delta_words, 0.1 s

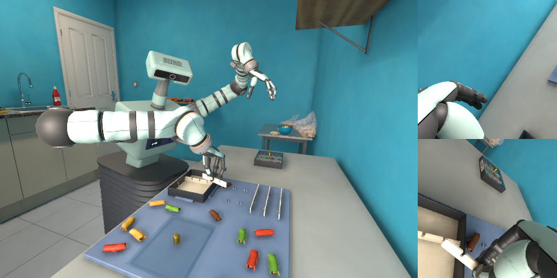R 20 263 582, 2 100 -1, 83 -1 56, 0, tips 12 32 104, 17 43 106, 4 45 105. L 209 27 846, 0 100 0, -82 0 57, 81, tips 13 10 103, 18 -89 104, 3 -90 105. Camera 329, 0 24 97, 100 -2 0

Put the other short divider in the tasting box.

R left 17 down 1 away 4 ccw 9 tipleft 1t500506498i500500499m500498499 L right 0 tipaway 0
